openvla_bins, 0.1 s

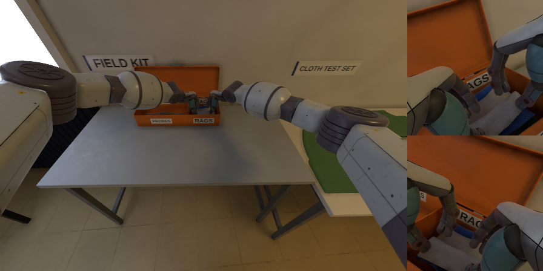R 43 -174 937, -30 59 75, -17 -80 57, 28, tips 21 34 153, 30 82 155, 6 82 155. L -48 -167 937, 29 61 74, -16 79 -59, 29, tips 21 -34 153, 30 -83 155, 6 -83 155. Base. Head 0 45. Camera 1447, 0 -71 -71

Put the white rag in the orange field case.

128 128 126 127 128 128 64 128 128 128 128 128 128 128 128 128 128 128 126 128 128 128 65 128 128 128 128 128 128 128 128 128 128 128 128 128 128
